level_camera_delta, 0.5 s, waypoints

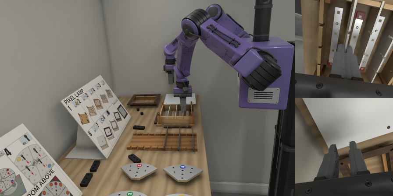R 128 401 1441, 0 100 0, -33 0 -94, 23. L 158 468 1129, 0 100 0, -99 0 17, 2. Base. Camera 531, -3 33 94, 100 8 0

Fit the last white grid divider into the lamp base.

R500500500 L501513500500500500498 B500500500
